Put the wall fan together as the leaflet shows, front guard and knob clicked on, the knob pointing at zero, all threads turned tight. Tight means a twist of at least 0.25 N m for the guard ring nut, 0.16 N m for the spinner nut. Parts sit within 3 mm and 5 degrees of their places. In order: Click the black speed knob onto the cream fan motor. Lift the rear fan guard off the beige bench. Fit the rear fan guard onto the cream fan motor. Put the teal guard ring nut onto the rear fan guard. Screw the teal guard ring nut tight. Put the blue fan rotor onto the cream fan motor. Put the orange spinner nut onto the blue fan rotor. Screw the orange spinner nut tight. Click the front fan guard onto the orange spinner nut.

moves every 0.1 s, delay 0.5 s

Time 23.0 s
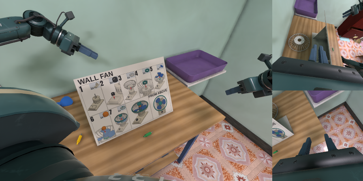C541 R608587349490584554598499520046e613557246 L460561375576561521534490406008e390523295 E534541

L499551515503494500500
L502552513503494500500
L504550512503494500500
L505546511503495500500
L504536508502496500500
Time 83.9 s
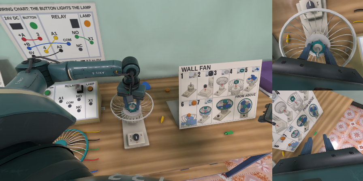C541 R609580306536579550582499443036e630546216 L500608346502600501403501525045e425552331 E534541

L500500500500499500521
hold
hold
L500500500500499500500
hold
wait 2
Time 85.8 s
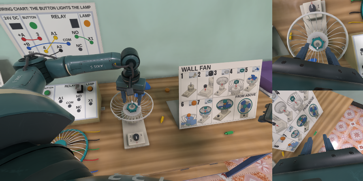C541 R609581306536579550582499443036e630546215 L499595347502600503401501516052e425548332 E534541

L506489516506468500500
L507491517506468499500
L507494518506468499500
L507496519506468498500e511497504
L507498519507469498500e510492504
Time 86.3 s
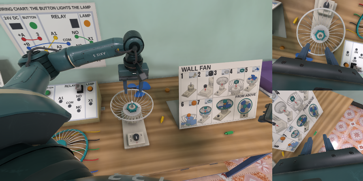C541 R609581306536579550582499443036e630546215 L501585353498600508406501467052e431546335 E534541

L507501519507469497500e511493504
L507504519507469497500e513498504
L507506518508469496500
L507507517508469496500
L506509517508469495500
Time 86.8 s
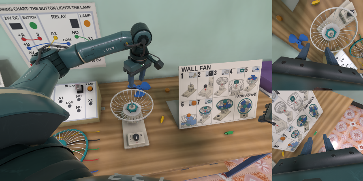C541 R609581306536579550582499443036e630546215 L505582362494599516437508423052e438545338 E534541

L506511517508469495500
L506512516509469494500
L505513515509470494500
L504514514510470493500
L504514514510470493500
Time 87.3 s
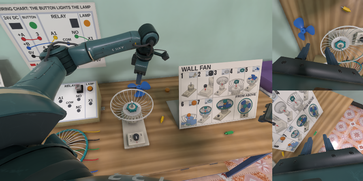C541 R609580306536579550582499443036e630546215 L509585372489597523491522403052e445545339 E534541

L504514514510471492500
L504515514510470492500
L503516513510471492500
L503515513511471491500
L503516512511471490500
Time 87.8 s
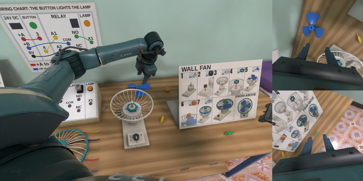C541 R609580306536579550582499443036e630546215 L511592381484594531549535420052e451550339 E534541

L502516512511471490500
L502517511512472490500
L502517511512472489500
L502517511512473489500
L501516511511474489500
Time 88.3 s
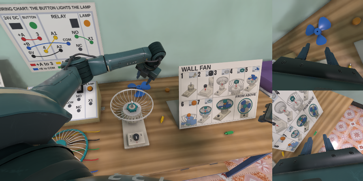C541 R609580306536579550582499443036e630546215 L513601389480590539590533471052e456556339 E534541

L501514509510477490500
L500512507509481492500
L501508504506487494500
L500505503504492496500
hold
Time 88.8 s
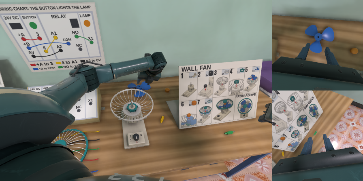C541 R609580306536579550582499443036e630546215 L514609395476586545596516521052e461562337 E534541

L500501500501499500500
hold
hold
L498504503
L496510506
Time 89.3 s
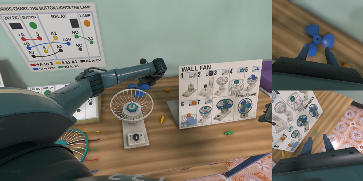C541 R609580306536579550582499443036e630546215 L514614398474584548588500548052e463565335 E534541

L493518509
L491523512500499500500
L491523513
L493519511
L495513507e504499501
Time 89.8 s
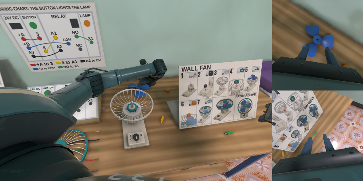C541 R609580306536579550582499443036e630546215 L514615399473583549588500548052e464566335 E534541

L498507504e503495502
L499502503500500500500
hold
hold
L500501500500500500460
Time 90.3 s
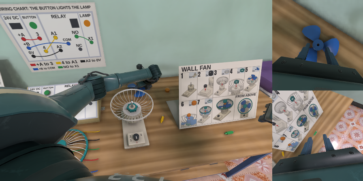C541 R609580306536579550582499443036e630546215 L510626405473583548587500549052e466568334 E534541

L500501500500500500460
L499501500500500500460
L499501500500500500460
hold
L500500500
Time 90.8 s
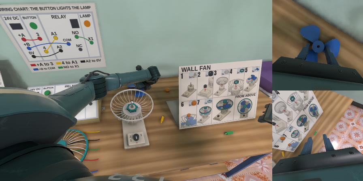C541 R609581306536579550582499443036e630546215 L510627406473583548587500549052e466567334 E534541

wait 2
L500493500
L500483499499501500500
L500468497499502500500
L500457495500503500500
L499451492500505500500
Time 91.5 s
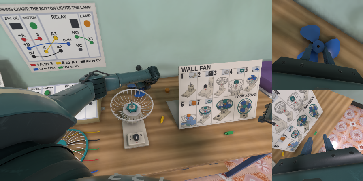C541 R609581306536579550582499443036e630546215 L509627405473583548587500549037e466567334 E534541

L498449487499506500500
L497450481499506500500
L496454476499507500500
L495458470499507500500
L493463464499507500500
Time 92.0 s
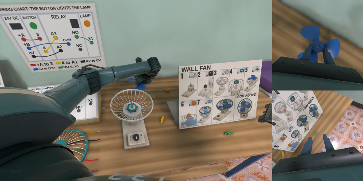C541 R609581306536579550582499443036e630546215 L509609403476583549590500544037e459561337 E534541

L492469459500507500500
L492476455500507500500e477485498
L492485452500507500500e478480498
L490493449499507500500e478485496
L490503449499507500500e482494495
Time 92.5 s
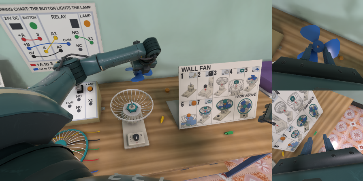C541 R609581306536579550582499443036e630546215 L506584386483584552595500530037e446553338 E534541

L491511450500507500500e484496495
L492518454500506500500e488497496
L493522459500506500500
L495520471499505501500
L497514483499503501500
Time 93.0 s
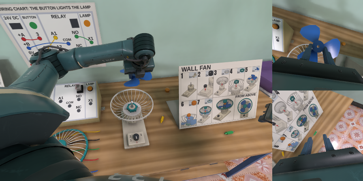C541 R609580306536579550582499443036e630545215 L501579359491583554599500517037e434545336 E534541

L498508491
hold
hold
hold
L502501502500500499500
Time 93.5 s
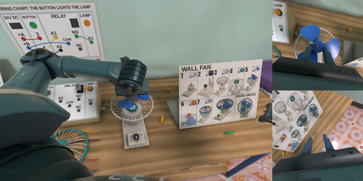C541 R609580306536579550582499443036e630546215 L498588342495584555600501509037e430547334 E534541

L502503504501499499500
L502505505501499499500
L503507505501499499500
L502506504
L501504503500500499500
L501502502500500499500
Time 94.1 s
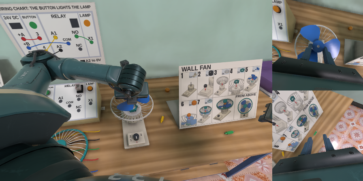C541 R609580306536579550582499443036e630546215 L499589343495583555600500509037e430548334 E534541

hold
hold
hold
L500501499
L499502499500499501500
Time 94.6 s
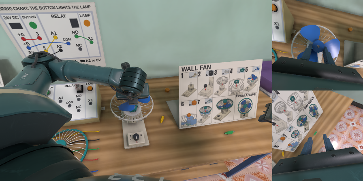C541 R609580306536579550582499443036e630546215 L500591345496583556599498510037e430549334 E534541

L499503499
L500504499
L500505500
L500505500
L500505500
L500505500
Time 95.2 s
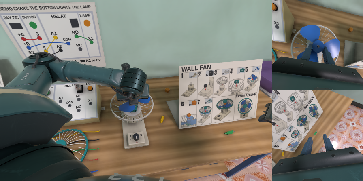C541 R609580306536579550582499443036e630546215 L499592345495583556599499511037e430549334 E534541

L500504500
L500504500
L500505500
L500505500
L500505500
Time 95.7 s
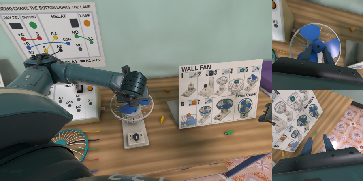C541 R609580306536579550582499443036e630546215 L499595345495583555599499511037e430550334 E534541

L500505500
L500505499
L500504499
L501504500
L501505500
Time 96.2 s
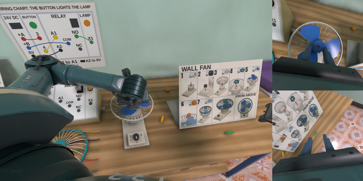C541 R609580306536579550582499443036e630546215 L499598345495583555599499511037e430551334 E534541

L500505500
L500505499
L500504499
L500504500
L501503500
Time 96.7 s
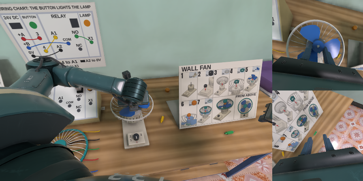C541 R609580306536579550582499443036e630546215 L500600345495583556599499511037e430552333 E534541

L500500500
hold
hold
hold
hold
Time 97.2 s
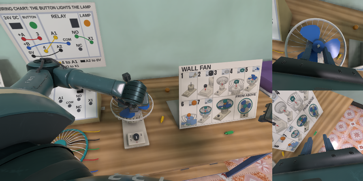C541 R609580306536579550582499443036e630546216 L500602345495583556599499511037e430553333 E534541

hold
L500500500500500500516
hold
hold
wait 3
L501496497
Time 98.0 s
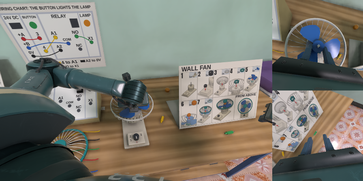C541 R609580306536579550582499443036e630546215 L499602345495583555599499511043e430553333 E534541

L502490494
L504482491500502500500
L506476492499504500494
L512472500498508500500
L518473509497511501500
L523476520497515501500
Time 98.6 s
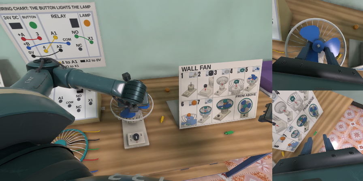C541 R609580306536579550582499443036e630546215 L500600343495583556599499511053e431553334 E534541

L526481528497517501500
L526488533497518501500
L526495536497518500500
L525502537498518499500
L525508537499518499500e506499502
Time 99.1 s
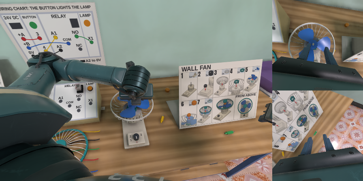C541 R609580306536579550582499443036e630546215 L506587344502585553600500497047e434547336 E534541

L524514536500518499500
L523518534500518499500
L523522533500518499500
L522525532501518499500
L521528530501518498500
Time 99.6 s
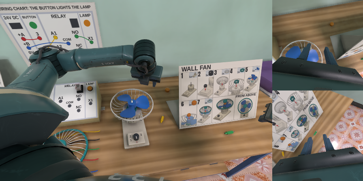C541 R609580306536579550582499443036e630546215 L522584365520587545592499461047e437546337 E534541

L521530528502518498500
L521532526502518498500
L521534524502518497500
L520534521503517497500
L518531518503515497500
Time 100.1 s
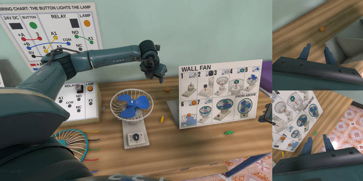C541 R609580306536579550582499443036e630546215 L533594382534587537576499435047e445550338 E534541

L513524512503512498500
L508517507502508499500
L504509503
hold
hold
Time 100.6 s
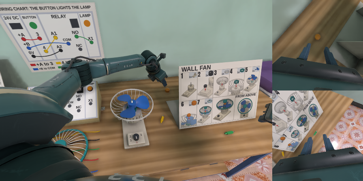C541 R609580306536579550582499443036e630546215 L544610396548583527551499414047e459558338 E534541

hold
hold
hold
hold
hold
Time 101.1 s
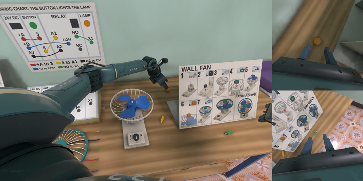C541 R609580306536579550582499443036e630546215 L548616399552582525542500409047e463560337 E534541

hold
L502505502
L505511503
L510518504499500499500
L513522505
L514522506
L512518505
L508512503
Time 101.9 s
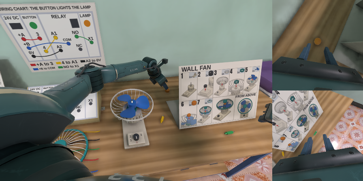C541 R609580306536579550582499443036e630546215 L548618400552582525542501409047e465561337 E534541

L504507502
L502503501
hold
hold
hold
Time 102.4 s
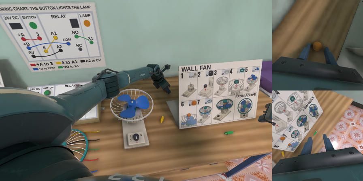C541 R609580306536579550582499443036e630546215 L555629402552582524542500409046e480565333 E534541

L501500500
L501499500
hold
hold
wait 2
L500499500500500500460
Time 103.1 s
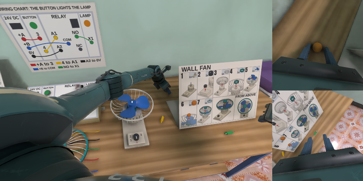C541 R609580306536579550582499443036e630546215 L555629403552582524543500410047e481565332 E534541

L500499500500500500460
L500500500500500500460
hold
L500500500
hold
L500500500500500500462
L500500500
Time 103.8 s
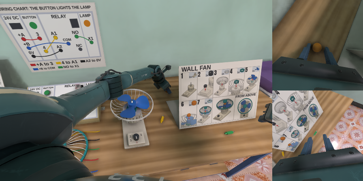C541 R609580306536579550582499443036e630546215 L555628403552582524543500410047e481565333 E534541

hold
hold
hold
hold
L496494499
